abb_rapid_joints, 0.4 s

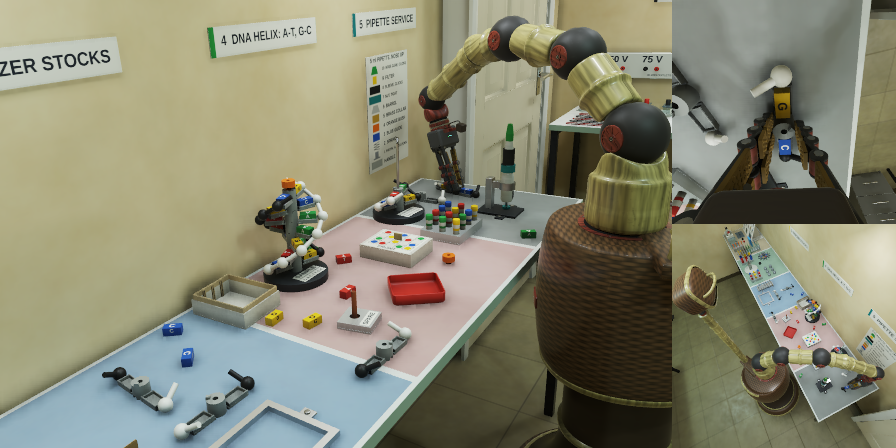R joints 54 49 24 50 -7 76 -18, 410 -568 32, -29 19 -94, -54 -84 0, 28. Torso joints 164. Base. Camera 322 1284 603, 24 -91 -35, -97 -23 -5
MoveAbsJ [53.5,49.3,23.7,49.8,-7.1,75.9,-18.0], vmax, fine, tool0;
g_MoveTo 27.8;
Set_torso [163.9];
Set_base [0.0,0.0,0.0];

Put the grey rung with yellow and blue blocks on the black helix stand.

MoveAbsJ [52.1,44.5,25.3,52.1,-8.1,76.0,-21.3], vmax, fine, tool0;
g_MoveTo 18.0;
Set_base [-0.1,-0.1,0.0];
